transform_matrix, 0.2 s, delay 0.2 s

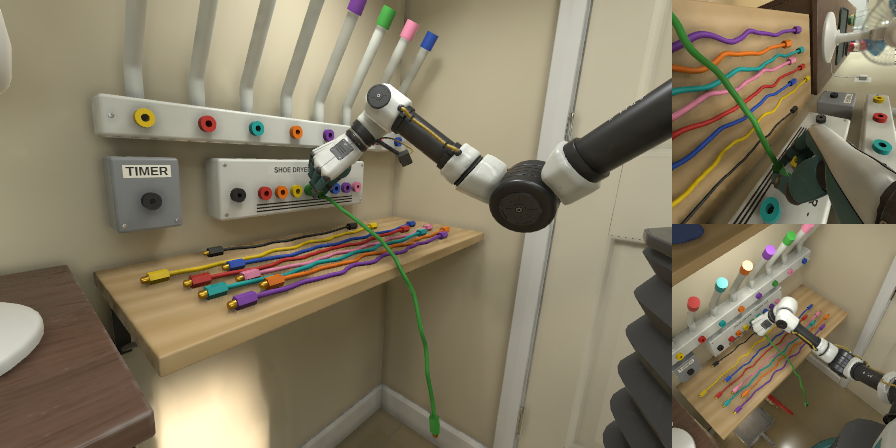R 644 -407 899, 59 -42 -69, 34 91 -26, 3, tips 17 35 124, 16 60 125, 7 45 63, -10 43 55, -22 42 50. Base. Camera 328 265 979, 37 -91 -20, -92 -38 3
matrix: -0.735 0.336 0.589 0.644 0.081 0.906 -0.415 -0.407 -0.673 -0.257 -0.693 0.899; gripper: 0.003; thumb: 0.017 0.035 0.124; index: 0.016 0.060 0.125; middle: 0.007 0.045 0.063; ring: -0.010 0.043 0.055; little: -0.022 0.042 0.050
base: 0.000 0.000 0.000

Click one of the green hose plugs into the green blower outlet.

matrix: -0.733 0.337 0.591 0.643 0.080 0.906 -0.416 -0.411 -0.676 -0.258 -0.691 0.899; gripper: 0.000; thumb: 0.019 0.072 0.103; index: 0.024 0.023 0.103; middle: 0.007 0.045 0.062
